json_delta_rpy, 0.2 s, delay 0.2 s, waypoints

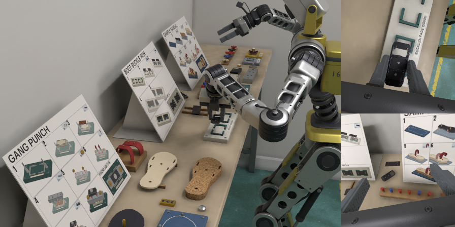R 422 -266 263, 84 22 -50, 27 -96 4, 110. L 344 224 80, 2 -42 -91, -100 -3 -1, 32. Base. Camera 77 1832 766, 24 -89 -38, -96 -27 1

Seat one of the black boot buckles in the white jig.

{"right": {"position": {"x": 0.1, "y": 0.1, "z": -0.4}}, "left": {"position": {"x": -8.9, "y": -9.9, "z": -30.5}, "rotation": {"roll": -0.2, "pitch": 0.2, "yaw": -0.5}, "grip": 0.00}, "base": {"forward": -0.7, "left": -0.1, "turn_left": 0.0}}
